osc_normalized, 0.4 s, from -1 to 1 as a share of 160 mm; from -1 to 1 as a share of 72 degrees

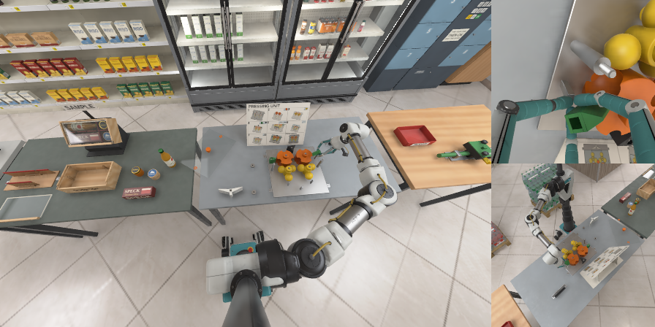R 596 -576 69, 15 33 -93, 23 90 36, 4, tips 0 -7 199, 9 3 199, -9 3 199. Base. Camera 67 -21 1013, 48 -5 -87, -12 -99 -1

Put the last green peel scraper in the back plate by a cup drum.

[0.001, 0.010, 0.004, -0.033, 0.010, -0.005, 0.99, 0.000, 0.020, 0.000, -0.017, -0.002, 0.001, 0.025, -0.005, 0.002, 0.000, 0.000, 0.000]
